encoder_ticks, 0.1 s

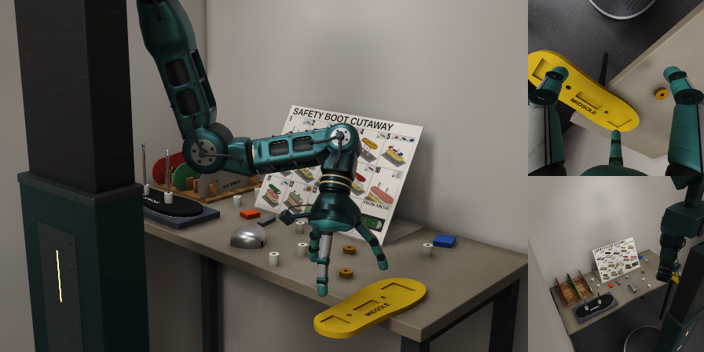R joints 59 10 91 -35 -106 -79, 226 -336 123, 12 -6 -99, 97 23 10, 148, tips 0 -84 153, 73 42 153, -73 42 153. Torso joints 776. Base. Camera -824 -1047 662, 73 63 -27, 65 -76 0
2714,2166,3087,1647,840,1151,148,0,-84,153,73,42,153,-73,42,153,776,0,0,2048

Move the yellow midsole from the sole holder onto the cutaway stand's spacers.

2719,2240,2980,1611,860,1119,148,0,-84,153,72,42,153,-73,42,153,776,0,0,2048
